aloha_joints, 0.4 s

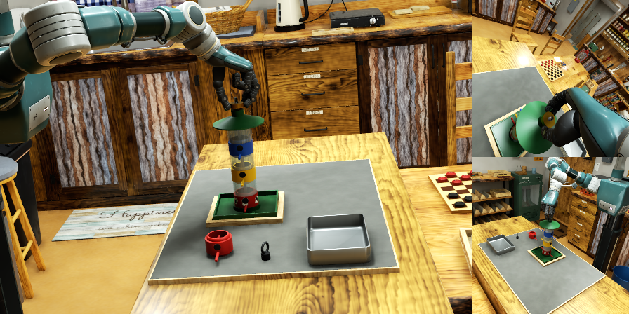R joints 118 35 -110 101 -91 52 -141, 580 -19 273, 0 1 -100, 86 50 0, 28, tips 14 26 125, 24 70 126, 6 68 125, -10 42 56, -22 42 51. Torso joints 731. Base. Camera 789 -1611 644, -13 95 -30, 99 11 -10
[2.058, 0.619, -1.923, 1.757, -1.580, 0.907, -2.467, 0.30, 0.014, 0.026, 0.125, 0.024, 0.070, 0.126, 0.006, 0.068, 0.125, -0.010, 0.042, 0.056, -0.022, 0.042, 0.051, 0.731, 0.000, 0.000, 0.000]

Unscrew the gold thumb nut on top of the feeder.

[2.168, 0.388, -2.037, 1.744, -1.719, 1.279, -1.509, 0.35, 0.015, 0.022, 0.125, 0.024, 0.071, 0.126, 0.006, 0.071, 0.124, -0.010, 0.041, 0.058, -0.022, 0.041, 0.054, 0.731, 0.000, 0.000, 0.000]
